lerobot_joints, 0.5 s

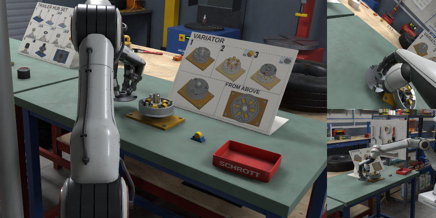R joints -64 28 74 -48 63 41, 448 614 927, 0 0 -100, 94 34 0, 26, tips 22 43 176, 35 91 178, 8 90 177, -15 61 79, -31 59 72. Torso joints 354. Base. Camera -199 -567 1376, 54 76 -36, 83 -56 6
{"j1.pos": -63.8, "j2.pos": 27.9, "j3.pos": 74.3, "j4.pos": -48.3, "j5.pos": 63.0, "j6.pos": 40.5, "grip.pos": 19, "thumb_x.pos": 21.6, "thumb_y.pos": 43.5, "thumb_z.pos": 176.1, "index_x.pos": 34.7, "index_y.pos": 91.5, "index_z.pos": 177.6, "middle_x.pos": 8.2, "middle_y.pos": 89.6, "middle_z.pos": 176.8, "ring_x.pos": -14.7, "ring_y.pos": 61.2, "ring_z.pos": 79.5, "little_x.pos": -31.1, "little_y.pos": 59.4, "little_z.pos": 72.2, "t1.pos": 354.2, "forward.pos": 0.0, "left.pos": 0.0, "turn_left.pos": 0.0}

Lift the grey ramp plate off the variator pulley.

{"j1.pos": -64.3, "j2.pos": 29.8, "j3.pos": 77.2, "j4.pos": -48.9, "j5.pos": 57.8, "j6.pos": 46.2, "grip.pos": 8, "thumb_x.pos": 24.7, "thumb_y.pos": 73.1, "thumb_z.pos": 165.7, "index_x.pos": 31.8, "index_y.pos": 75.8, "index_z.pos": 172.7, "middle_x.pos": 7.9, "middle_y.pos": 76.7, "middle_z.pos": 171.6, "ring_x.pos": -15.1, "ring_y.pos": 61.7, "ring_z.pos": 79.0, "little_x.pos": -30.4, "little_y.pos": 59.3, "little_z.pos": 72.2, "t1.pos": 354.4, "forward.pos": 0.0, "left.pos": 0.0, "turn_left.pos": 0.0}
